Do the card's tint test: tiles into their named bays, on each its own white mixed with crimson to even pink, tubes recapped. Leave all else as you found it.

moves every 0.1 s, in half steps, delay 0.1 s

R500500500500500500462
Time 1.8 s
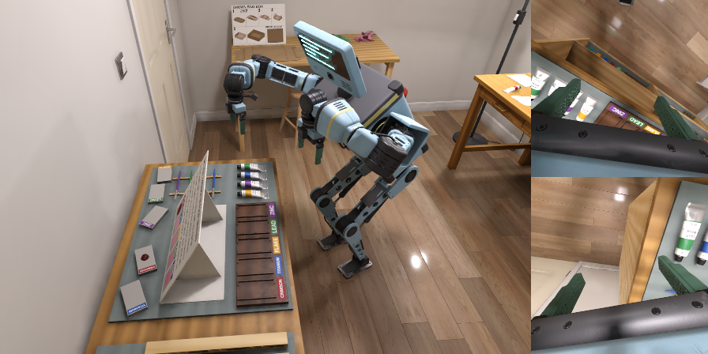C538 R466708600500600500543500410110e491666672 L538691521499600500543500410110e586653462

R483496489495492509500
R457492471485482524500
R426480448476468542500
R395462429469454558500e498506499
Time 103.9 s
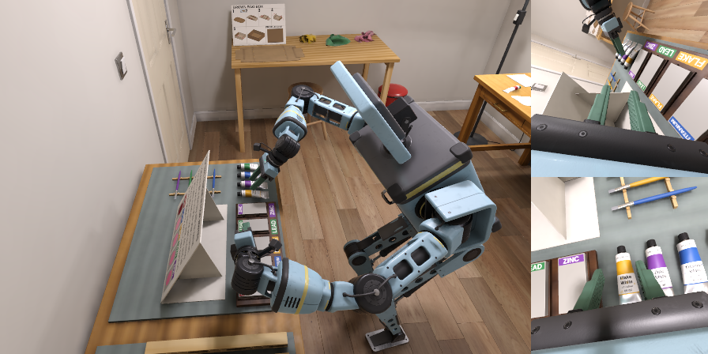C538 R482724518436577495493500600048e537672595 L483699435495525597519595477028e562698378

L496508498
L500500498500500500500
hold
hold
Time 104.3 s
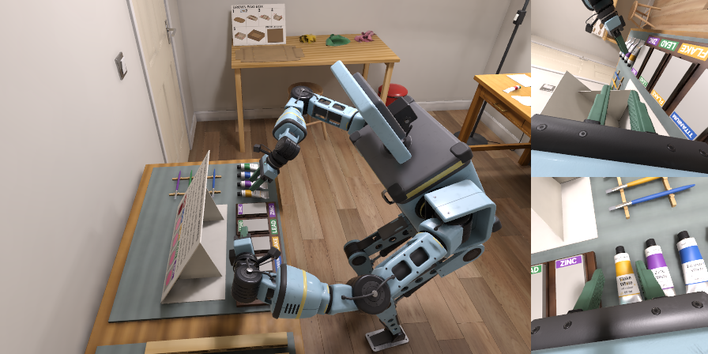C538 R482725518436577496494500600048e536673594 L482701434494521598516597480028e562701380

hold
hold
R498510500e500500502
R494524501e498502498
R490538503500498500500
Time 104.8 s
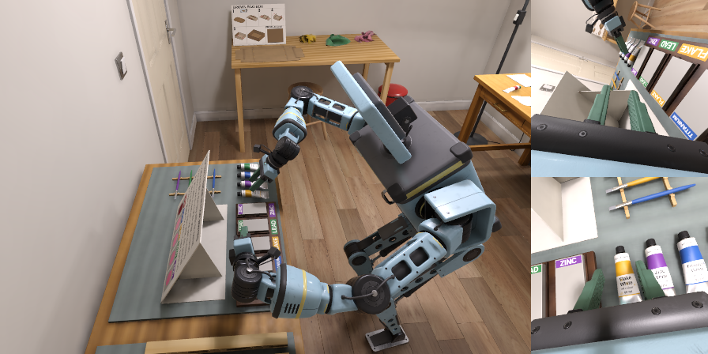C538 R482727518436577496494500600048e536673594 L482701434494521597516597480028e562701380

R488544503
R491544505
R494534501
R498522500
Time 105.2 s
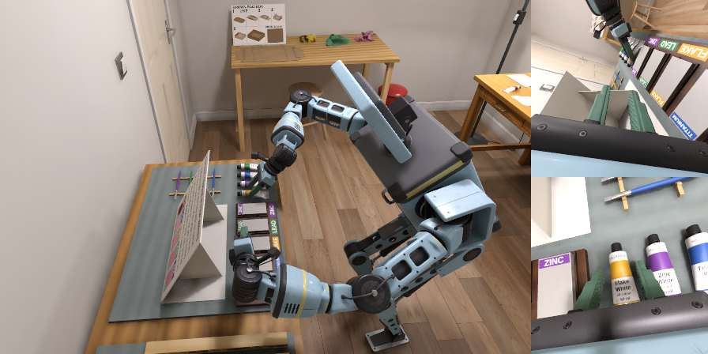C538 R480735519436577496493500600048e535676594 L482701434494521597516597480028e562701380

R500512500
R500506500
hold
hold
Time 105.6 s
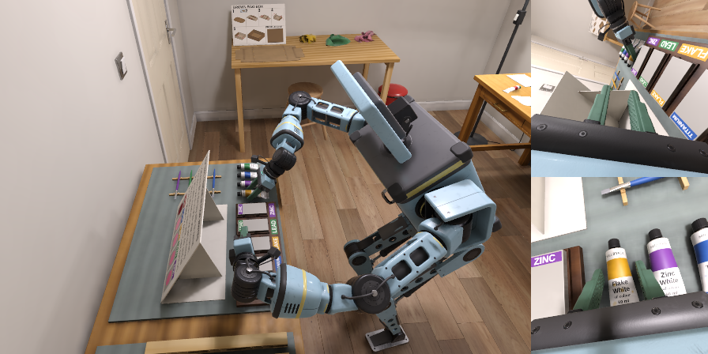C538 R479738519436577496493500600048e535678594 L482701434494521597516597480028e562701380

R500500500500500500497
hold
R500500500500500500497
hold
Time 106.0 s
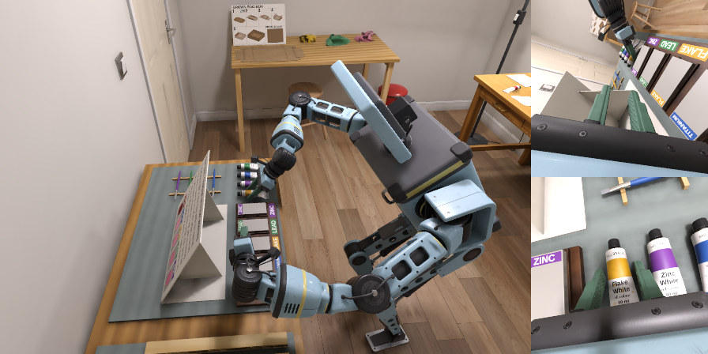C538 R479738519436577496493500600045e535678594 L482701434494521597516597480028e562701380

R500500500500500500497
hold
R500500500500500500497
hold
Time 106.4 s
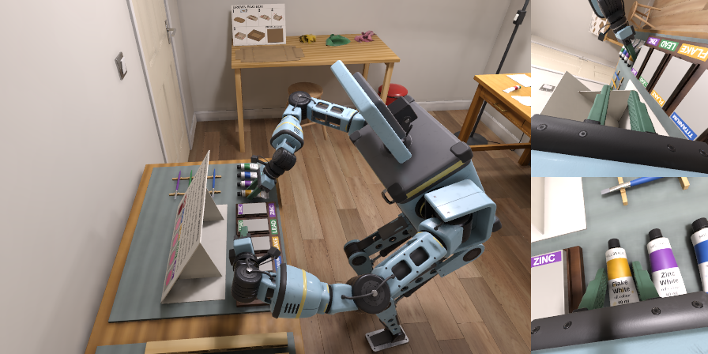C538 R479738519436577496493500600039e535678594 L482701434494521597516597480028e562701380

R500500500500500500497
hold
hold
hold
R500482500
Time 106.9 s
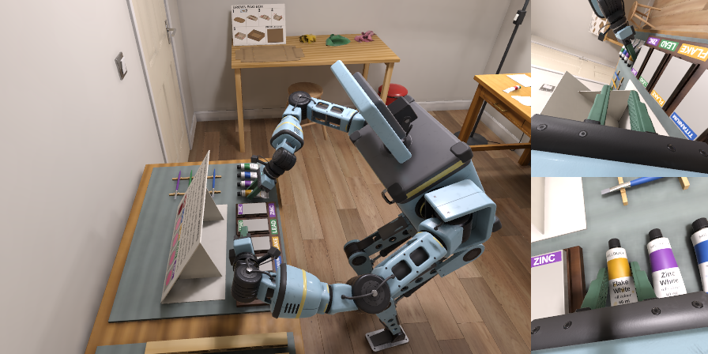C538 R479738519436577496493500600034e535678594 L482701434494521597516597480028e562701380

R500462498
R499444492500494500500e504468500
R500438482500486502500
R499446460498468504500
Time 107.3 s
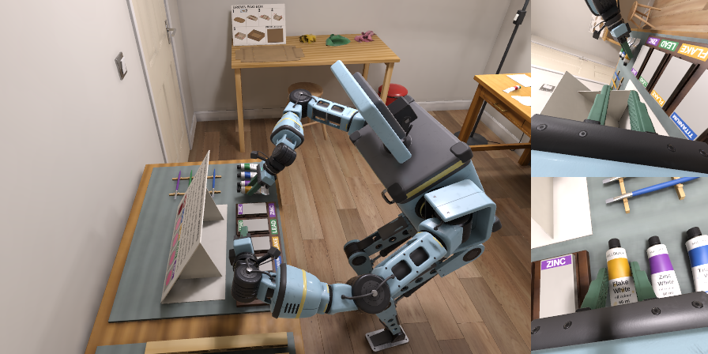C538 R479729518436576493490500599034e536673594 L482701434494521597516597480028e562701380

R497462437497452506500
R496472425497442508500e496492498
R497476421495440507500e495494491
R499474419495438507500e491494489
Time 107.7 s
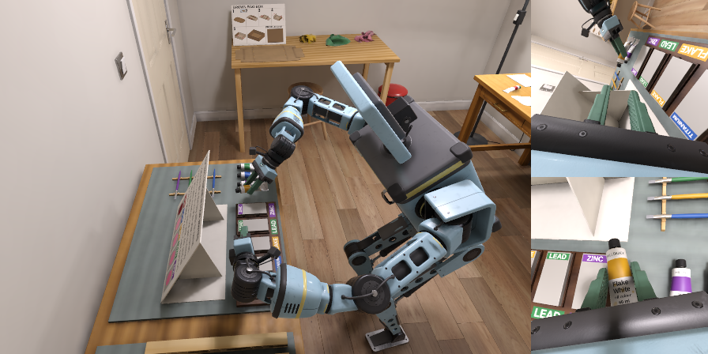C538 R479722506438574473460501592034e536672594 L482701434494521597516597480028e562701380

R501476420495438507500e488496483
R501478424493440505500e486496478
R502478428493440505500
R502476432493444505500 L499500508
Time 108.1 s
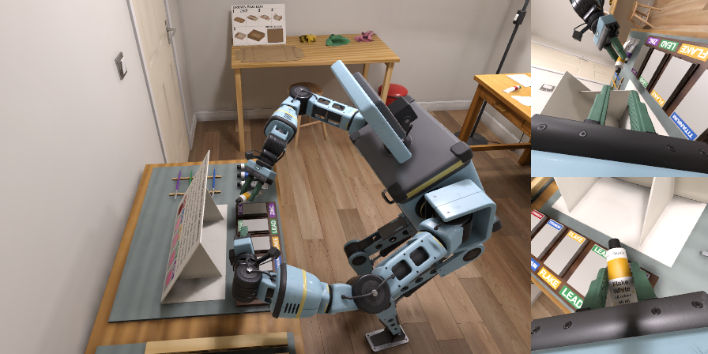C538 R479717489454570445424501565034e534671590 L482701434494521597516597480028e562701380

R504478432494446503500e476538463 L498504518
R504478432492444503500e470558448 L498506532
R504480432492440503500 L497510544
R505476438492444503500 L497508548502500502500
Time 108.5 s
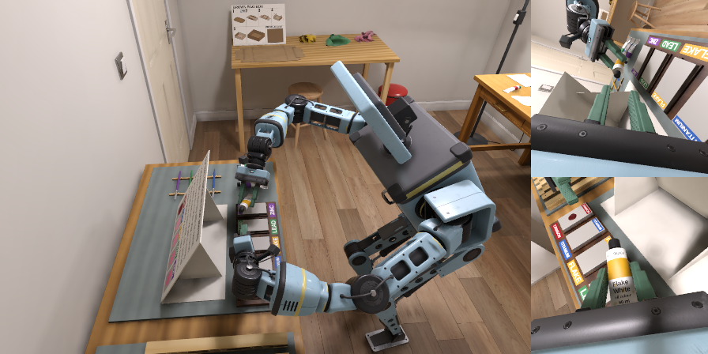C538 R479711472484565426402501522034e526680577 L482702440494522597516597480028e561702381

R506484450494456503500 L498510538
R504488468496472504500 L499506522e500502502
R502496486498488502500 L501502510
hold
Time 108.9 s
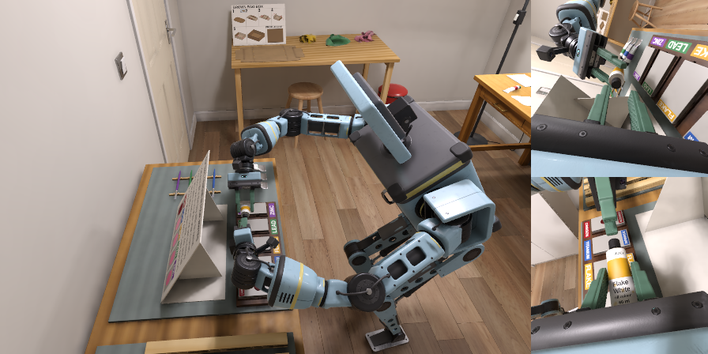C538 R480708463504562422400500495034e524684567 L481703446494521598515597480028e560704383

hold
hold
L499500512
L499500526
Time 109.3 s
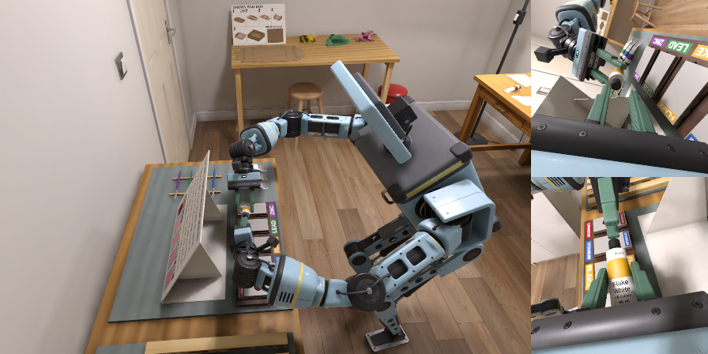C538 R480708462505562421400500494034e524684567 L481703447494521598515597480028e561704383

L498500536502500498500
L498500538
L499500528
L498500516
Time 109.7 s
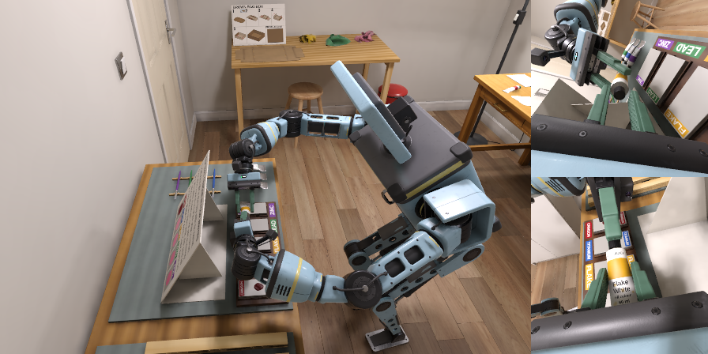C538 R480708462505562421400500494034e524684567 L481703454494520598516597481028e559705385

hold
L500500502
L500500500500500502497
hold
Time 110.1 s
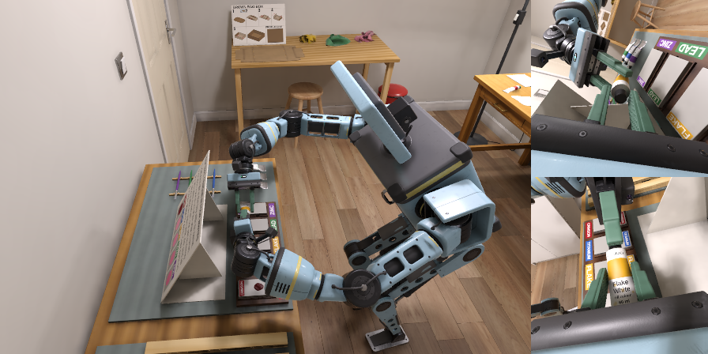C538 R480708462505562421400500494034e524684567 L481703456494520598516597481026e559705386

L500500500500500500497
hold
L500500500500500500497
hold
